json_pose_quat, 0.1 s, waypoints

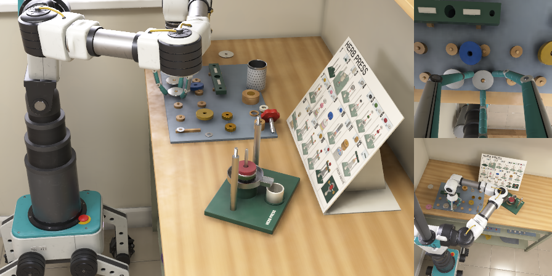R 408 -37 23, 0 0 -100, -46 -89 0, 49, tips 0 -31 200, 27 15 200, -27 15 200. Base. Camera 272 -1814 1025, 11 83 -55, 99 -12 2
{"arm": {"position": [0.408, -0.037, 0.023], "rotation": [0.001, -0.971, 0.239, 0.002], "gripper": 0.049, "thumb": [0.000, -0.031, 0.200], "index": [0.027, 0.015, 0.200], "middle": [-0.027, 0.015, 0.200]}, "base": [0.000, 0.000, 0.000]}

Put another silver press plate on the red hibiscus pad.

{"arm": {"position": [0.408, -0.037, 0.026], "rotation": [0.001, -0.970, 0.243, 0.001], "gripper": 0.033, "thumb": [0.000, -0.023, 0.198], "index": [0.015, 0.009, 0.197], "middle": [-0.016, 0.009, 0.197]}, "base": [0.000, -0.001, 0.000]}
